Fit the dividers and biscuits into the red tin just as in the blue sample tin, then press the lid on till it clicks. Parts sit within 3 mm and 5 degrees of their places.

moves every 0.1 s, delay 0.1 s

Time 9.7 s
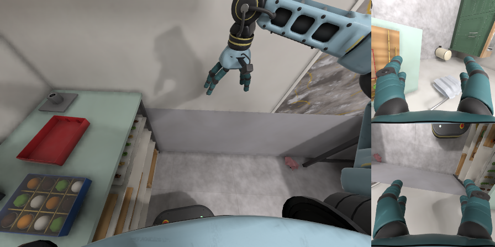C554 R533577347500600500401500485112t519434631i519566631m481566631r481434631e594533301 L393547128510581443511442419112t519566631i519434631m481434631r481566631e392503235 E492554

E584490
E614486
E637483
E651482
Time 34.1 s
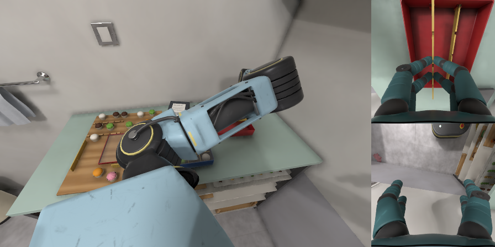C545 R618580221500600500464500593112t519434631i519566631m481566631r481434631e585536153 L561620384500600500489500599000t519506631i519493631m481493631r481507631e541537315 E570544

hold
hold
hold
hold
L498501499500500496500
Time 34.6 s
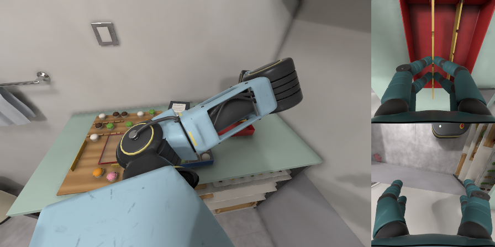C545 R618580221500600500464500593112t519434631i519566631m481566631r481434631e585536153 L562621384500600500489500599000t519506631i519493631m481493631r481507631e542537315 E570544

L497502498500501493500e496491503
L497503498500501493500
L498502499
L499504499
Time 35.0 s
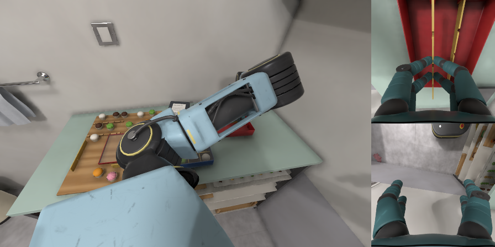C545 R618580221500600500464500593112t519434631i519566631m481566631r481434631e586536153 L562622384507600500490500599000t519506631i519493631m481493631r481507631e541535316 E570544

L499506499
L498507499
L497507499500500501500
L498507499500500503500
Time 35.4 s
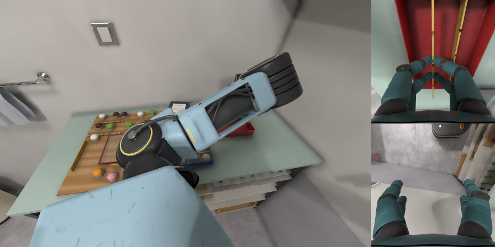C545 R618580221500600500464500593112t519434631i519566631m481566631r481434631e585536153 L561624384507600500490500599000t519506631i519493631m481493631r481507631e540535316 E570544

L500508499500500506500
L501506500500500506500
L500504500
L500502500500500502500
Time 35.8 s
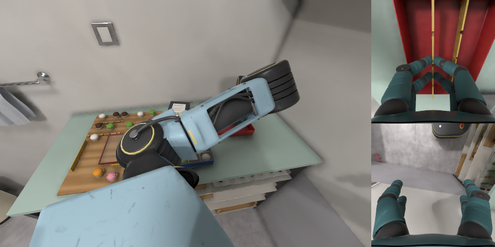C545 R618580221500600500464500593112t519434631i519566631m481566631r481434631e586536153 L561627384501600500490500600000t519506631i519493631m481493631r481507631e541539317 E570544

L499500499
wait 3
L499500499
hold
L499501499
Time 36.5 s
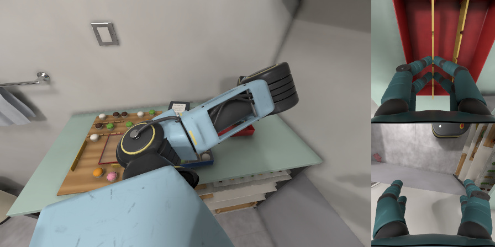C545 R618580221500600500464500593112t519434631i519566631m481566631r481434631e586536153 L561627384500600500490500599000t519506631i519493631m481493631r481507631e542540317 E570544

L499503499
L499506499
L499509499
L499511499
